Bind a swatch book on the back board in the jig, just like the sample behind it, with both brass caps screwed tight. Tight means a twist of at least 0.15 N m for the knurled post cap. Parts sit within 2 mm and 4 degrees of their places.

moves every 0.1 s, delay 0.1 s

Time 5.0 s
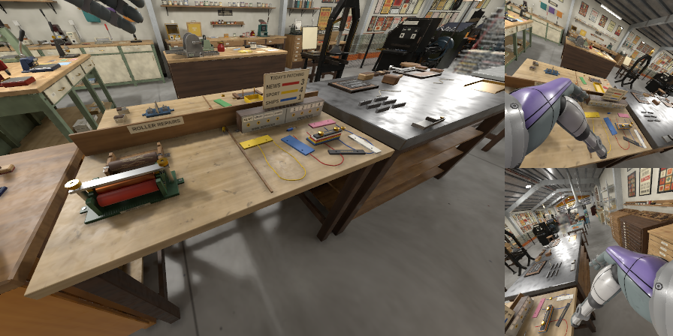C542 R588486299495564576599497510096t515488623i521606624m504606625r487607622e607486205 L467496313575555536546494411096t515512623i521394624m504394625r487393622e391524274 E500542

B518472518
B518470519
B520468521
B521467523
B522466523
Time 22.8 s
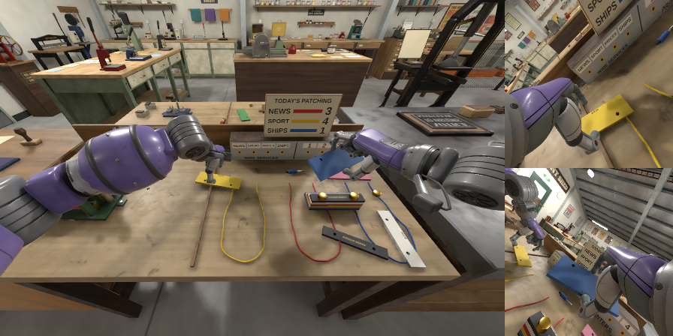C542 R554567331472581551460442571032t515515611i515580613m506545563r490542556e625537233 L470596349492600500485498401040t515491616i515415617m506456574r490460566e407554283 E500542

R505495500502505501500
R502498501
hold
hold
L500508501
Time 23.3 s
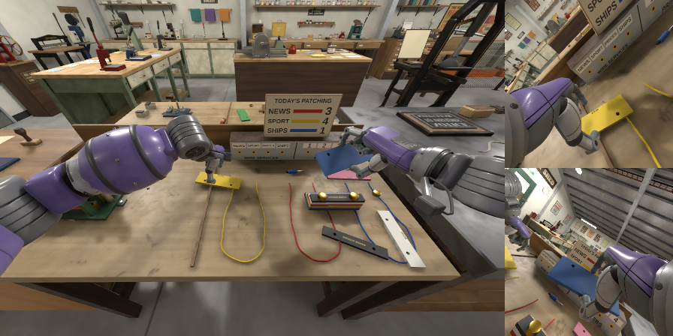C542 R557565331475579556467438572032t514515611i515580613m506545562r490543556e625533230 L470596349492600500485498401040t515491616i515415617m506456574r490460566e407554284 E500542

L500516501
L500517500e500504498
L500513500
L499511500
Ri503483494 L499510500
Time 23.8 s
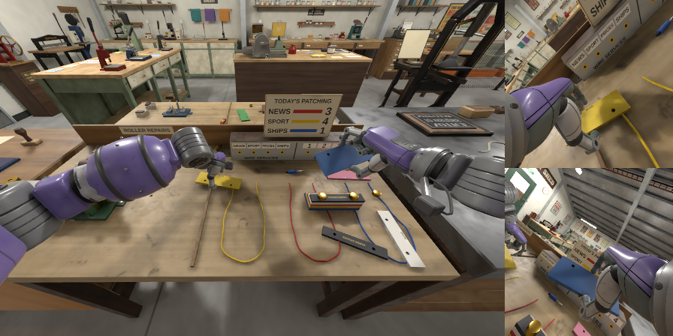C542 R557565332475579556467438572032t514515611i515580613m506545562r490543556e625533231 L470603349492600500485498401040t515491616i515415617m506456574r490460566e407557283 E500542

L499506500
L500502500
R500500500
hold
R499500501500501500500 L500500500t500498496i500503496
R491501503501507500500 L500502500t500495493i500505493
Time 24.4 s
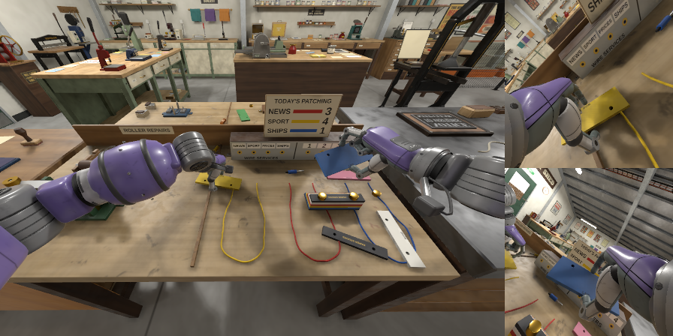C542 R557565332475579556467438572032t514515611i515580613m506545562r490543556e625533231 L470605349492600500485498401040t515491616i515415617m506456574r490460566e408558282 E500542

R482503506501513500500 L499505500t500495493i500505493
R476504508500520500500e480571536 L499505500t501495495i501504495
R473505509499524500500e465580549 L499503500t501496497i501504497
R476503508500520500500 Lt501497499i501504499
R480502506500515500500 L500501500t500496500m500500499r500500499
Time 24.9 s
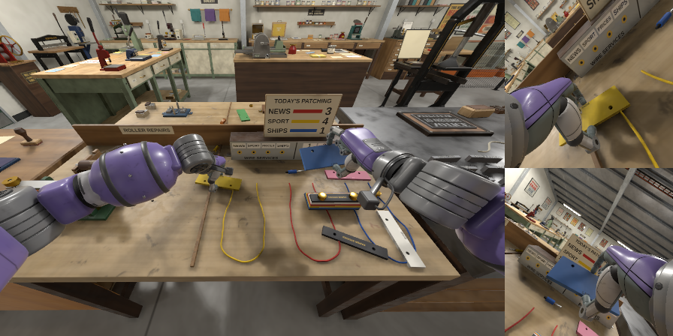C542 R548567335491579561489438578032t514515611i515580613m506545562r490543556e617560245 L470607349492600500485498401029t516484607i516422608m506456574r490460566e407559282 E500542

R489501502500508500500 Lt500491499i501509498m500500497r500500497
Lt500486497i501513496
R500500500 L500500500m500500497r500500497
Lt501485496i502515495m500500497r500500497
L500498501m500500497
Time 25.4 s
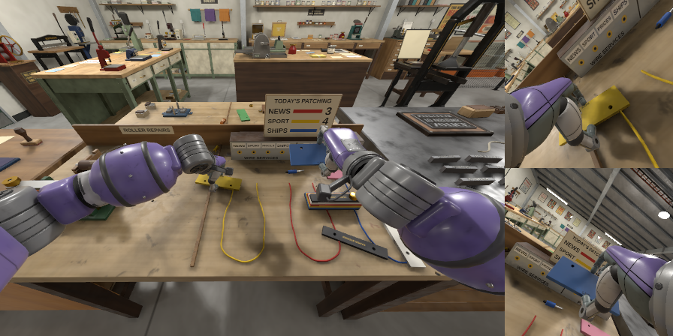C542 R543567337499579562500438579032t514515611i516580613m506545562r490543556e607571255 L470607349492600500485498401027t516482607i516423608m506456571r490460563e407559282 E500542

L500494500m500500497r500500497
L500490500m500500497
L500486500t501485495m500500497r500499497
L500479500
Rt501514499 L500472499501500500500m500500497r500499498
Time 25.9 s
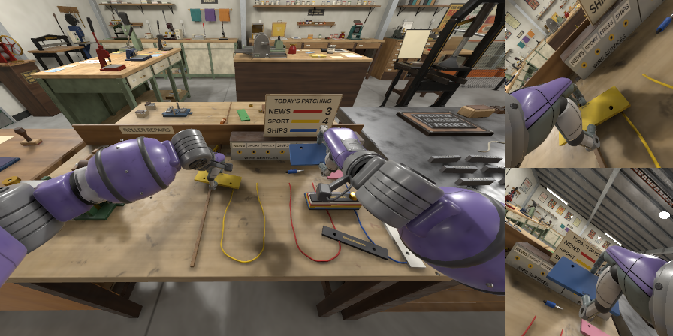C542 R543567337499579562500438579032t514515611i516580613m506545562r490543556e607571255 L470603349492600500485498401027t516482608i516423608m506456566r490459559e407557283 E500542

L497463496508499498500e488486496
L492455492516497496500e479487488
L485456485523495495500m500499499r500499499e471493477
L480465479527494494500e467500468
L477469475529494494500e467502462
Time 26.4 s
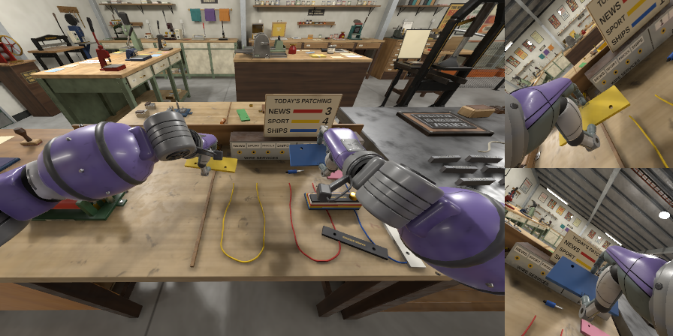C542 R543567337499579562500438579033t514514612i516579612m506545562r490543556e607571255 L467582346496598521489521403027t517482608i516423608m506456563r490458556e399552278 E500542

L476473475527495495500e471502461
L481478479520496497500e479499470
L486485485513497499500
L492492493507499499500
hold
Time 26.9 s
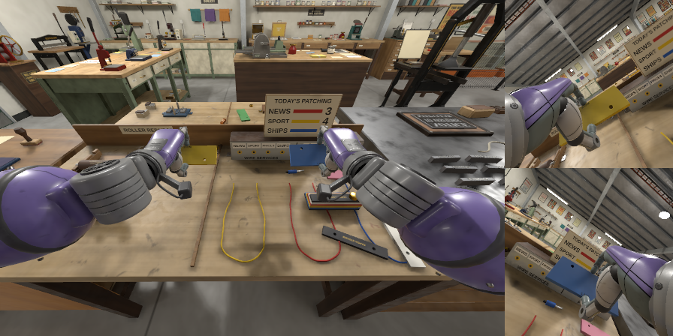C542 R543567337499579562500438579033t514514612i516579612m506545562r490543556e607571255 L456568336500580560500560420028t517482608i516423608m506455563r490457556e385551260 E500542

L500500500
Rt502516497i502485495
R500501500 L500501500
L500502500
R500501500e500496496 Le501496499
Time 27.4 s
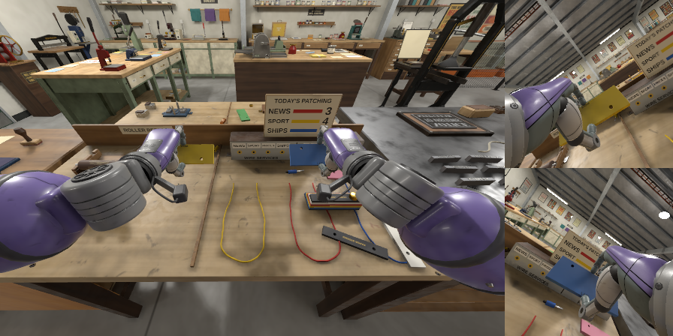C542 R543567337499579562500438579033t515514612i516579612m506545562r490543556e607571255 L455567336500579562501562421028t517482608i516423608m506455563r490457556e384551259 E500542

R500501500e500491493 L500501500e502492497
Re500488490 Le502489496
Re499487489 Le502489495
Re498485488 Le503486495
Re498484488 Le503486494
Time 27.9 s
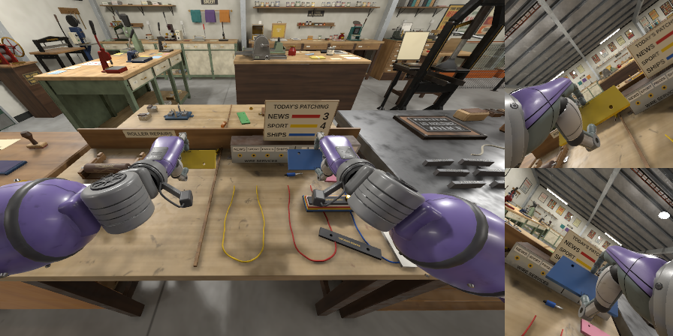C542 R543574339499578562500438578033t515514612i516579612m506545562r490543556e607573254 L455574338500579562500562421028t517482608i516423608m506455563r490457556e385554259 E500542

Re498484489 Le504486494
Re497485490 Le504487495
R500500500e497486491 L500500500e504487496
R500499500e497489493 L500499500e503490496
Re498493496 Le502493498
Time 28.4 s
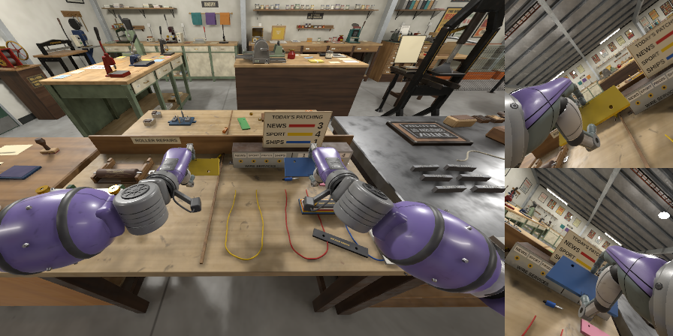C542 R543586345499578562500438578033t515514612i516579612m506545562r490543556e606577254 L455586344500579562501562421028t517482608i516423608m506455563r490457556e387557262 E500542

hold
Rt500515497
hold
hold
hold
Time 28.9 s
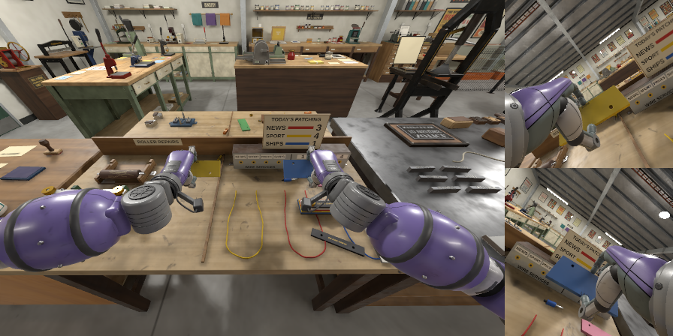C542 R543588346499579562500438579033t515514612i516579612m506545562r490543556e605577254 L455588345500579561501561421028t517482608i516423608m506455563r490457556e387558263 E500542

hold
Le502508496
Lt499485495i503515495e504519490
Le506525488
Le508527488
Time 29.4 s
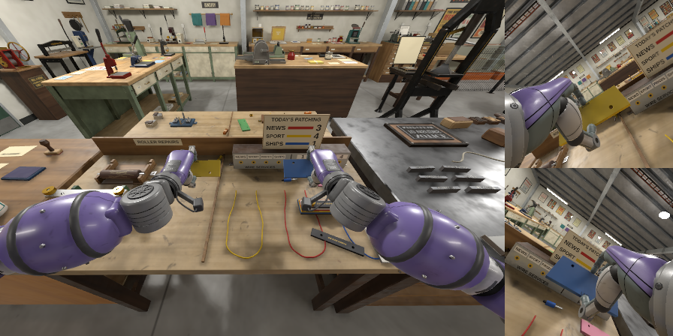C542 R543588347499579562500438579033t515514612i516579612m506545562r490543556e605577254 L455588346500579561500561421028t516482608i516423608m506455563r490457556e388562261 E500542

Le510529487
Le513529486
Le516531485
Le519532485
Le523533485
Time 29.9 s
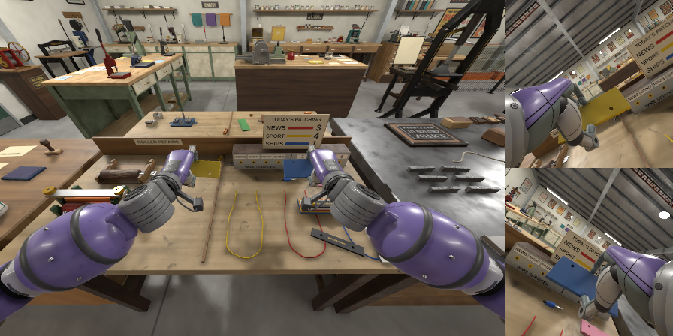C542 R543588346499579562500438579033t515514612i516579612m506545562r490543556e605577254 L455588346500579561500561421028t515482608i517423608m506455563r490457556e394578253 E500542

Le526532485
Le531532484
Le535531485
Le538529486
Le542527487
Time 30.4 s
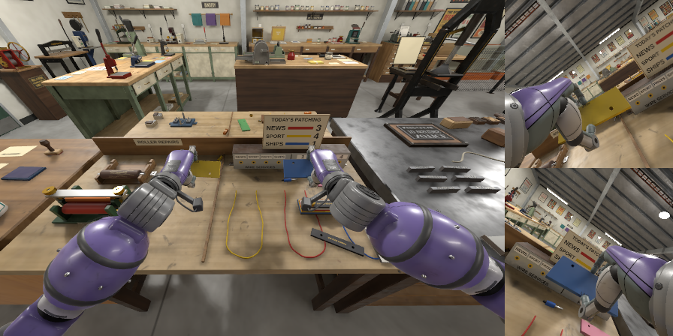C542 R543588347499579562500438579033t515514612i516579612m506545562r490543556e605577254 L455588346500579561500561421028t515482608i517423608m506455563r490457556e409595245 E500542

L500500499500499501500t502486495i501515495e544523489
Le546520490
Le549517492
Le550512494
Le551508495
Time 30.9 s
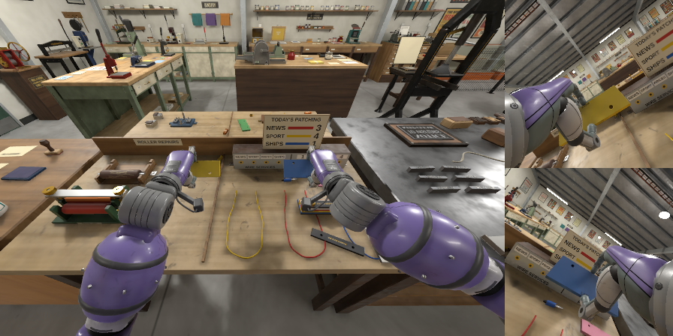C542 R543588346499579562500438579033t515514612i516579612m506545562r490543556e605577254 L455588345500579561501561421028t517482608i516423608m506455563r490457556e433608239 E500542

L501500500500500500500e535504498
Le513501500
hold
hold
hold
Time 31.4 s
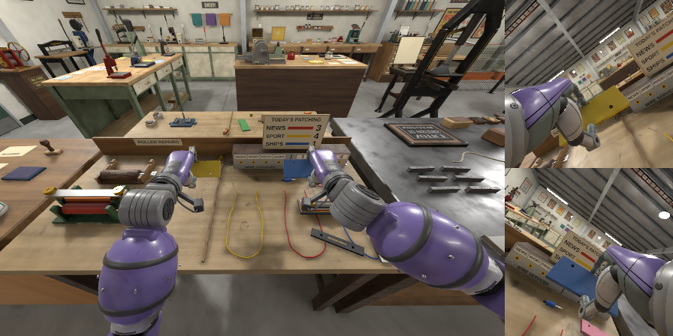C542 R543588347499579562500438579033t515514612i516579612m506545562r490543556e605577254 L455588345499579561501561421028t517482608i516423608m506455563r490457556e448610238 E500542

hold
Re491515493
Re482528487
R499500499e476533485
Re472532485
Re469531485
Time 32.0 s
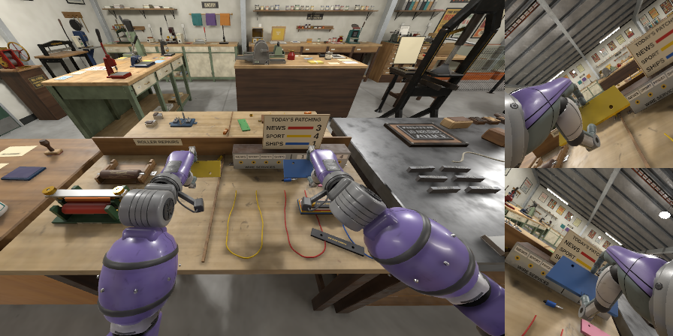C542 R543588346499579562500438579033t515514612i516579612m506545562r490543556e599587250 L455588345499579561501561421028t517482608i516423608m506455563r490457556e448610238 E500542

Re465530485
Re461528486
Re458525488
Rt499515497i502484495e456522489
R500500500e454519491
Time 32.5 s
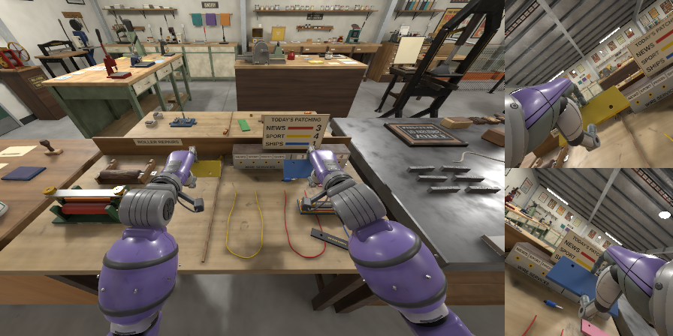C542 R543588346499579562500438579033t515514612i516579612m506545562r490543556e579602242 L455588345499579561501561421028t517482608i516423608m506455563r490457556e448610238 E500542

Re452515493
Re450511494
Re453507496
R500500500e468504498
hold
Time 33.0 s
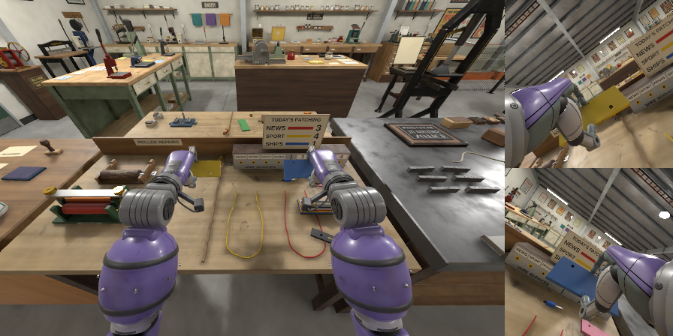C542 R543588346499579562500438579033t514514612i515579612m506545562r490543556e554610238 L455588346499579562501562421028t517482608i516423608m506455563r490457556e448610238 E500542

Lt499485494
hold
hold
hold
B501502504
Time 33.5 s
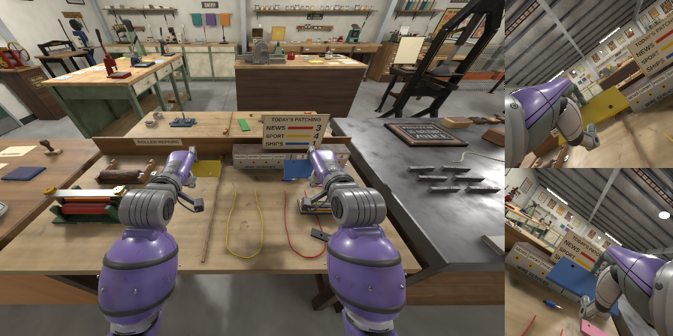C542 R543588346499579562500438579033t514514612i515579612m506545562r490543556e551610238 L455588345499579561501561421027t516481607i516422608m506455563r490457556e448610238 E500542

B501505511
B502508518
B503511524
B504513530
B504516536
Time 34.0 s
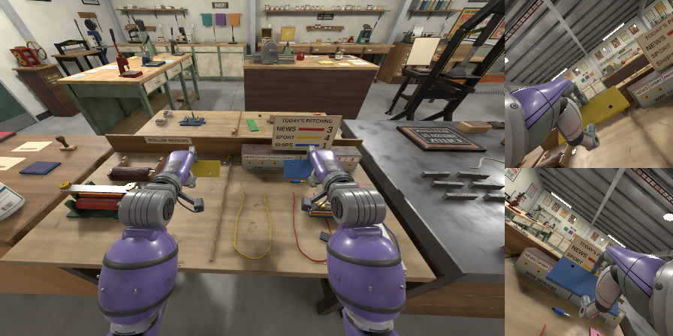C542 R543588346499579562500438579033t514514612i515579612m506545562r490543556e551610238 L455588345499579562501562421027t516481607i516422608m506455563r490457556e447610238 E500542

B504519542
B505521548
B506524553
B506526558
B506528562
